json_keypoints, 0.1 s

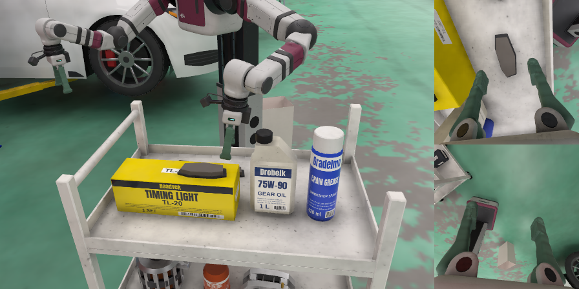R 562 -212 981, 0 0 -100, 0 -100 0, 100. L 314 475 919, 12 -12 -99, -71 -71 0, 76. Camera 839 1186 1404, -50 -73 -47, -81 59 -5
{"right": {"points": [562.1, -211.6, 1100.5, 562.1, -151.7, 980.5, 562.1, -271.7, 980.5]}, "left": {"points": [299.8, 488.8, 1037.1, 280.6, 440.7, 918.8, 348.2, 508.6, 919.0]}}

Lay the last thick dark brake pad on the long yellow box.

{"right": {"points": [562.1, -211.6, 1100.7, 562.0, -151.7, 980.6, 562.1, -271.7, 980.7]}, "left": {"points": [301.3, 487.1, 1028.0, 282.1, 439.1, 909.6, 349.7, 507.0, 909.8]}}
